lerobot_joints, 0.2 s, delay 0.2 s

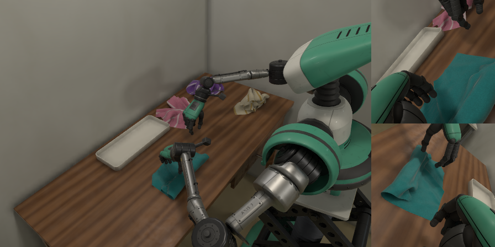R joints 82 34 -80 81 101 -61 -42, 545 -40 856, -3 -1 -100, 14 99 -1, 22, tips 15 21 124, 15 72 125, 6 44 74, -10 40 66, -22 39 59. L joints 44 63 -46 120 53 -56 24, 495 184 849, 4 -3 -100, -89 46 -5, 53, tips 15 -13 124, 21 -81 125, 4 -80 126, -12 -81 121, -28 -83 109. Torso joints 221. Base. Camera -20 814 1708, 46 -63 -62, -83 -56 -4
{"right_j1.pos": 81.9, "right_j2.pos": 34.0, "right_j3.pos": -79.7, "right_j4.pos": 81.1, "right_j5.pos": 100.8, "right_j6.pos": -61.0, "right_j7.pos": -42.4, "right_grip.pos": 23, "right_thumb_x.pos": 14.7, "right_thumb_y.pos": 21.4, "right_thumb_z.pos": 124.3, "right_index_x.pos": 15.5, "right_index_y.pos": 72.3, "right_index_z.pos": 125.4, "right_middle_x.pos": 6.3, "right_middle_y.pos": 43.8, "right_middle_z.pos": 74.4, "right_ring_x.pos": -10.1, "right_ring_y.pos": 40.2, "right_ring_z.pos": 66.0, "right_little_x.pos": -21.6, "right_little_y.pos": 39.2, "right_little_z.pos": 59.2, "left_j1.pos": 43.9, "left_j2.pos": 63.4, "left_j3.pos": -46.4, "left_j4.pos": 120.2, "left_j5.pos": 53.0, "left_j6.pos": -56.2, "left_j7.pos": 23.6, "left_grip.pos": 55, "left_thumb_x.pos": 14.6, "left_thumb_y.pos": -12.9, "left_thumb_z.pos": 124.5, "left_index_x.pos": 21.1, "left_index_y.pos": -80.7, "left_index_z.pos": 125.2, "left_middle_x.pos": 3.9, "left_middle_y.pos": -80.3, "left_middle_z.pos": 125.5, "left_ring_x.pos": -12.2, "left_ring_y.pos": -81.1, "left_ring_z.pos": 121.1, "left_little_x.pos": -27.6, "left_little_y.pos": -83.1, "left_little_z.pos": 109.1, "t1.pos": 221.1, "forward.pos": 0.0, "left.pos": 0.0, "turn_left.pos": 0.0}

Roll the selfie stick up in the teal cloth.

{"right_j1.pos": 82.1, "right_j2.pos": 26.9, "right_j3.pos": -79.1, "right_j4.pos": 73.0, "right_j5.pos": 101.4, "right_j6.pos": -62.5, "right_j7.pos": -45.4, "right_grip.pos": 23, "right_thumb_x.pos": 14.9, "right_thumb_y.pos": 21.1, "right_thumb_z.pos": 124.3, "right_index_x.pos": 15.4, "right_index_y.pos": 72.4, "right_index_z.pos": 125.4, "right_middle_x.pos": 6.2, "right_middle_y.pos": 43.6, "right_middle_z.pos": 74.2, "right_ring_x.pos": -10.1, "right_ring_y.pos": 40.2, "right_ring_z.pos": 65.8, "right_little_x.pos": -21.3, "right_little_y.pos": 39.4, "right_little_z.pos": 58.5, "left_j1.pos": 49.5, "left_j2.pos": 60.3, "left_j3.pos": -46.7, "left_j4.pos": 107.2, "left_j5.pos": 74.4, "left_j6.pos": -56.5, "left_j7.pos": -7.0, "left_grip.pos": 55, "left_thumb_x.pos": 14.4, "left_thumb_y.pos": -12.5, "left_thumb_z.pos": 123.9, "left_index_x.pos": 21.2, "left_index_y.pos": -81.3, "left_index_z.pos": 124.8, "left_middle_x.pos": 4.2, "left_middle_y.pos": -80.7, "left_middle_z.pos": 125.0, "left_ring_x.pos": -12.2, "left_ring_y.pos": -81.1, "left_ring_z.pos": 121.1, "left_little_x.pos": -27.5, "left_little_y.pos": -83.1, "left_little_z.pos": 109.0, "t1.pos": 221.1, "forward.pos": -0.1, "left.pos": 0.0, "turn_left.pos": 0.0}
